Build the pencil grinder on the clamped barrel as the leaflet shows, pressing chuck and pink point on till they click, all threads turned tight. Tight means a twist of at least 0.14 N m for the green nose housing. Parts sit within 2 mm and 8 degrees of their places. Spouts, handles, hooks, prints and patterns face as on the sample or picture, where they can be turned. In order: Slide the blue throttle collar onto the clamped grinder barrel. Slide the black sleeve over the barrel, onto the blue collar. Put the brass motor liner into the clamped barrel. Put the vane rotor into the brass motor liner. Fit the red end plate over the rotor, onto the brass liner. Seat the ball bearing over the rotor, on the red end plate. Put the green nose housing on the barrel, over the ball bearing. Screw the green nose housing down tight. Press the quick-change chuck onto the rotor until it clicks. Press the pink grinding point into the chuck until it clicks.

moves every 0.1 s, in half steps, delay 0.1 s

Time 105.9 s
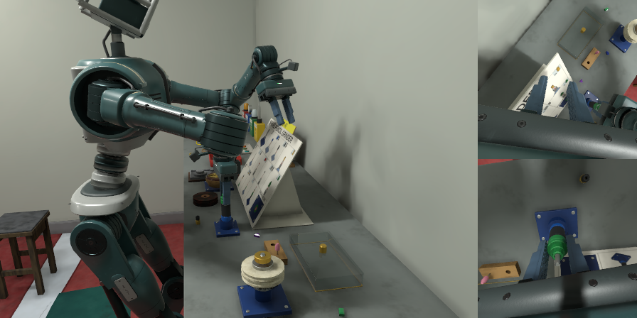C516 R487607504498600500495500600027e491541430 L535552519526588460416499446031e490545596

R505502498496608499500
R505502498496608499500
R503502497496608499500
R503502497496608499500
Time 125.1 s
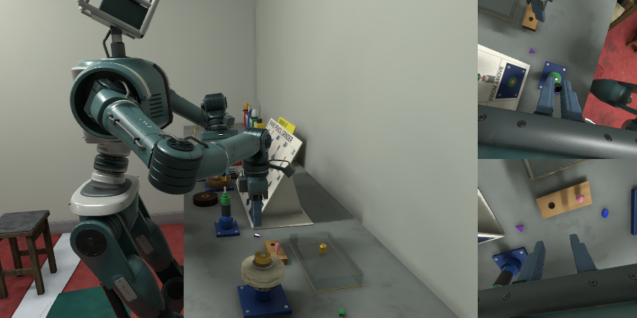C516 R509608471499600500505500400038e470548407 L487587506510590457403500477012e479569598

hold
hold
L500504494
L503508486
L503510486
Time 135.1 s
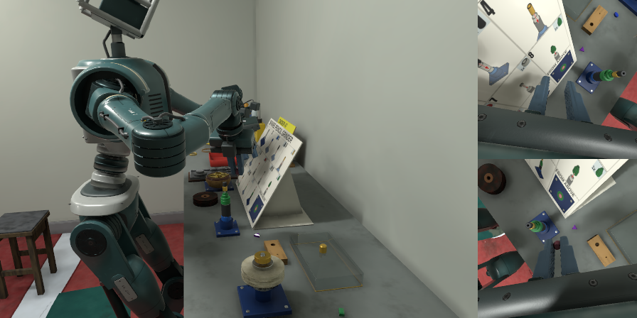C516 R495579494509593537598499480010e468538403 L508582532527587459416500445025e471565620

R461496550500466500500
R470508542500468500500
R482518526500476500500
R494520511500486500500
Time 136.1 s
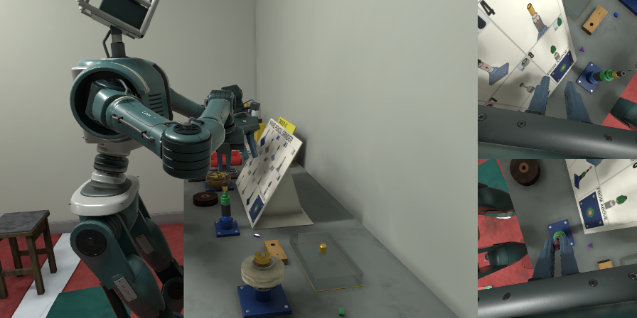C516 R488582503499593538600499506010e475542410 L508582532527587459416500445025e471565620

R498504506
R498504506499500502500
R499504504
R499506502
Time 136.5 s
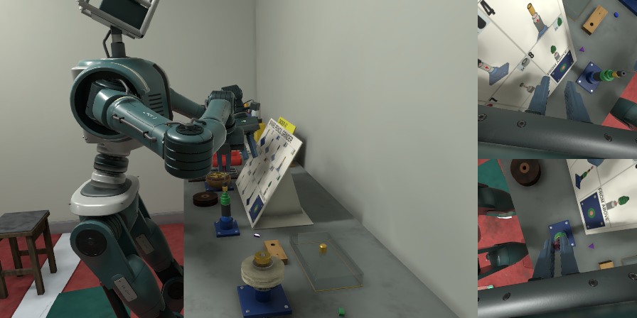C516 R488582504498593537600500506010e476543411 L508582532527587459416500445025e471565620

R501510503
R502510501
R500510500
hold
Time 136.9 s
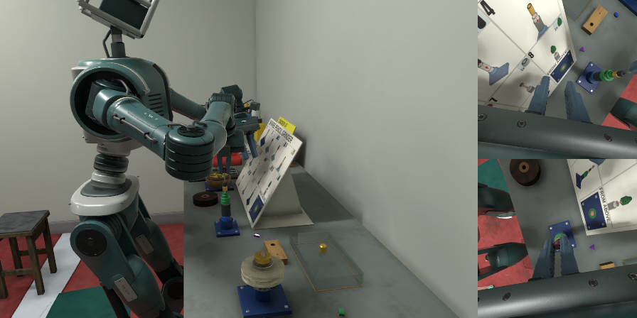C516 R488584505498593537600500506010e476544411 L508582532527587459416500445025e471565620

hold
hold
R500502500
R500508500
R500510500
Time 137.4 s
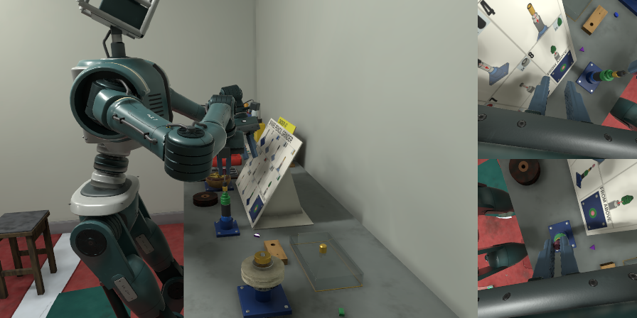C516 R488585505498593537600500506010e476544411 L508582532527587459416500445025e471565620

R500510500
R500510500
R500510500
R501512498
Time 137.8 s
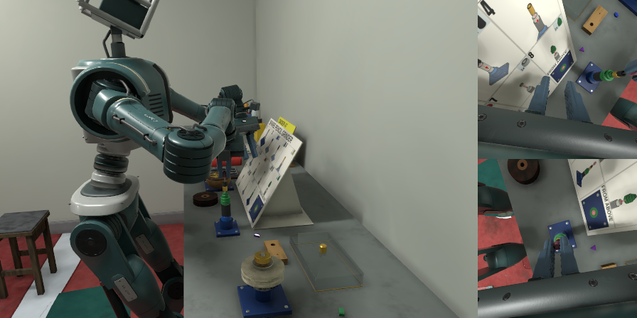C516 R488587505498593538600500506010e475545411 L508582532527587459416500445025e471565620

R501516498499500502500
R500520500
R498524499
R498526499
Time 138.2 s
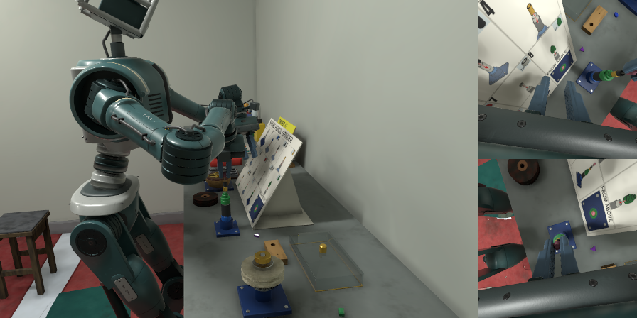C516 R488587505498592539600500506011e475545410 L508582532527587459416500445025e471565620

R501500498497500501500
hold
hold
hold
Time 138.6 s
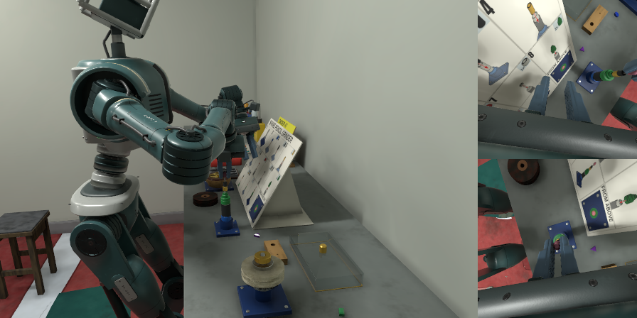C516 R488587505497592538600501506010e475545411 L508582532527587459416500445025e471565620

hold
hold
R498498499
hold
R501498498
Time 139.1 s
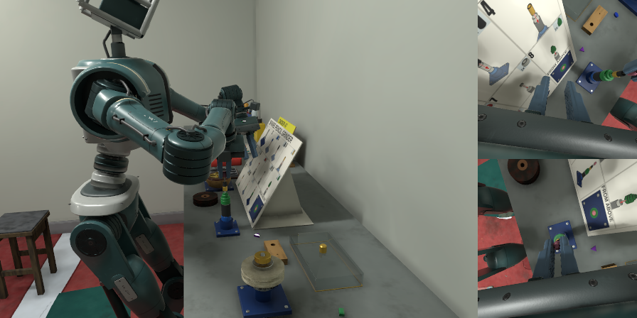C516 R488587505498593538600500506010e475545411 L508582532527587459416500445025e471565620

hold
hold
R500498500500500500514
hold
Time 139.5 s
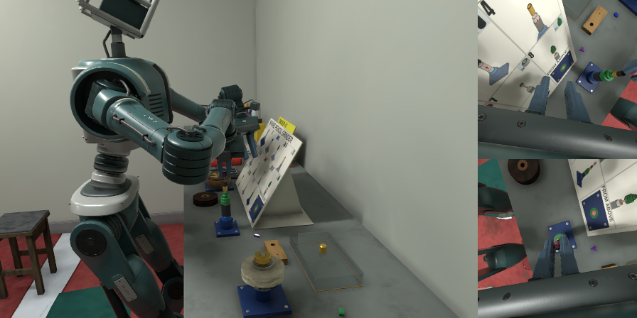C516 R488587505497592538600500506016e475545411 L508582532527587459416500445025e471565620

hold
hold
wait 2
R500488494498500499516
R500474487500500500540
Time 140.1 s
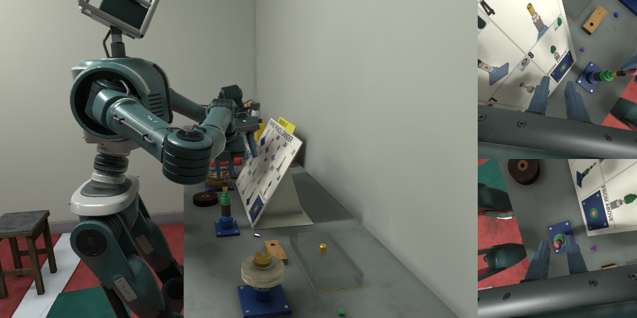C516 R488587505497593538600500506024e475545410 L508582532527587459416500445025e471565620

R501454473500500500540
R501438456500500500536
R503434446
R503440444
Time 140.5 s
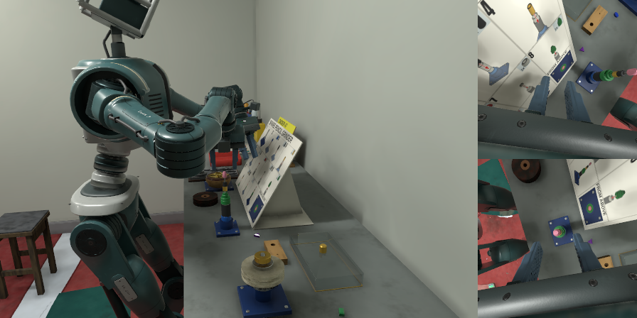C516 R488576497498593538600500506057e469538404 L508582532527587458416500445025e471565620

R503456456
R501474473
R500488487
hold
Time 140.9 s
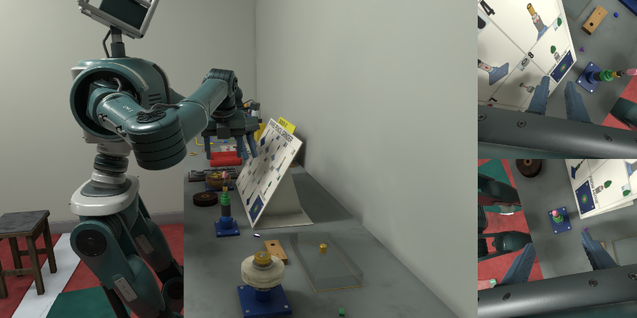C516 R488567489498592538600500506070e464534400 L508582532527587458416500445025e471565620

hold
L489494507500500500540
L477488515500500500540
R500500500 L460480528500500500540
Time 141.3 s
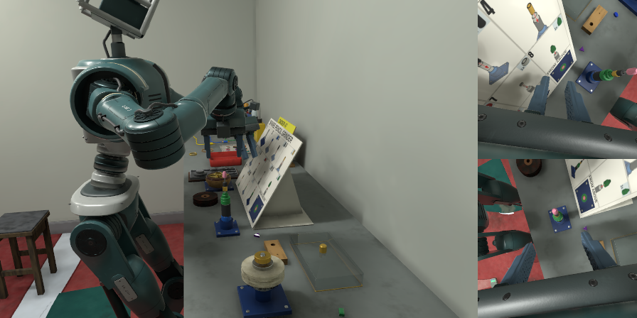C516 R488567489498593538600500506070e464534400 L507581533527587458416500445034e470565622

L449474535
L455478531
L469486521
L486494510
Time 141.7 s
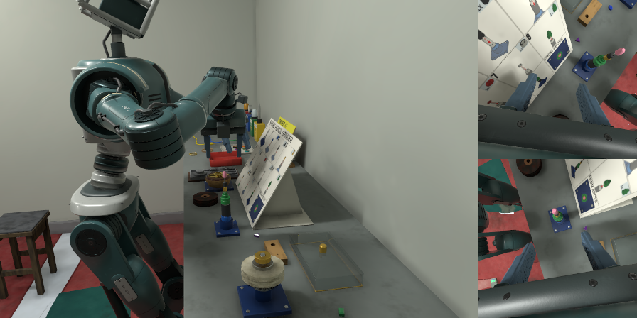C516 R488567489498593538600500506070e464534400 L498576540527587458416500445070e466563628

hold
L500500500
hold
hold
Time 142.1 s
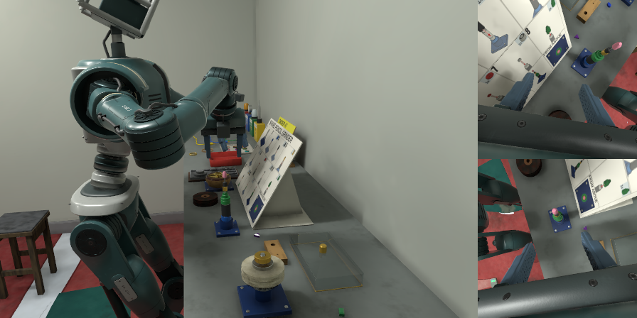C516 R488567489498593538600500506070e464534400 L496576540527587458416500445070e466562628

hold
hold
hold
hold
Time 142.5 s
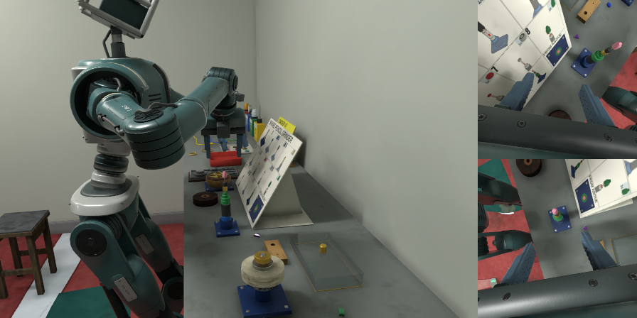C516 R488567489498593538600500506070e464534400 L497576540527587458416500445070e466562628

hold
hold
hold
hold
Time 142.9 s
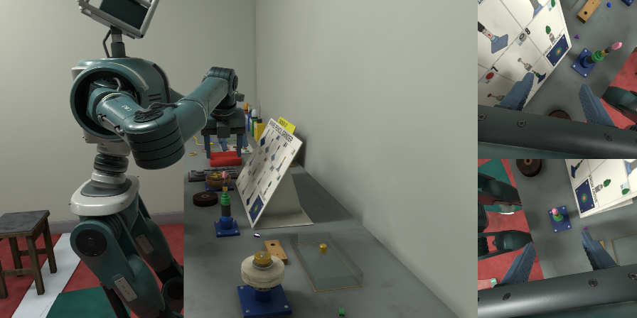C516 R488567489498593538600500506070e464534400 L497576540527587458416500445070e466562628

done
